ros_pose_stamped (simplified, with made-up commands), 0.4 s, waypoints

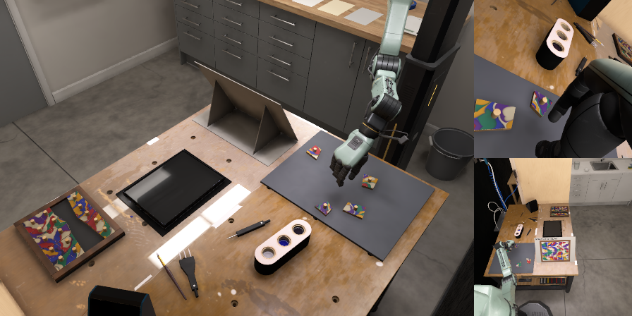R -193 677 98, 2 -1 -100, 19 98 -1, 17, tips 19 31 148, 20 82 150, 8 53 89, -13 49 80. Base. Camera -543 1549 1027, 51 -51 -69, -71 -70 0
pose: {position: {x: -0.1932, y: 0.6772, z: 0.0977}, orientation: {x: 0.094, y: 0.996, z: -0.004, w: 0.008}}
gripper: {position: 0.0170}
thumb: {thumb_x: 0.0192, thumb_y: 0.0311, thumb_z: 0.1485}
index: {index_x: 0.0199, index_y: 0.0817, index_z: 0.1505}
middle: {middle_x: 0.0076, middle_y: 0.0528, middle_z: 0.0891}
ring: {ring_x: -0.0131, ring_y: 0.0487, ring_z: 0.0797}
base: {forward: 0.0000, left: 0.0000, turn_left: 0.000}

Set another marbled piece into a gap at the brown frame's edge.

pose: {position: {x: -0.2556, y: 0.7028, z: 0.0689}, orientation: {x: 0.010, y: 1.000, z: 0.001, w: 0.001}}
gripper: {position: 0.0172}
thumb: {thumb_x: 0.0193, thumb_y: 0.0309, thumb_z: 0.1485}
index: {index_x: 0.0201, index_y: 0.0819, index_z: 0.1495}
middle: {middle_x: 0.0074, middle_y: 0.0529, middle_z: 0.0894}
